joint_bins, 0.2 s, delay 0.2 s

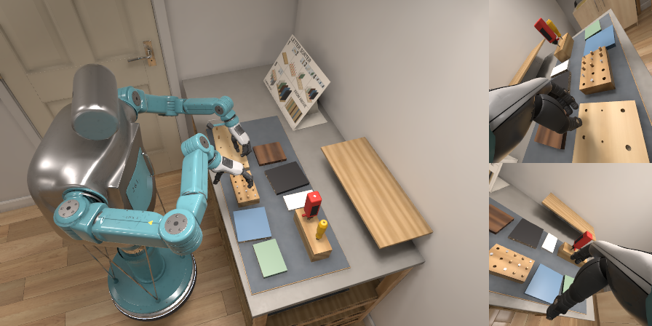R joints 104 16 -89 111 -119 94 -86, 462 1 257, 0 0 -100, 100 0 0, 96, tips 15 -12 123, 21 106 124, 4 106 125. L joints 22 44 -11 109 59 -75 -15, 477 292 85, 0 1 -100, -79 61 0, 16, tips 15 -31 125, 24 -62 125, 7 -62 125. Torso joints 325. Base. Camera 529 -694 1219, -2 63 -78, 100 4 0

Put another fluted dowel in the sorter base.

128 128 128 128 128 128 128 255 128 128 128 128 128 128 128 128 128 140 110 110 130 108 121 145 42 128 128 128 128 128 128 128 128 128 128 128 128 128
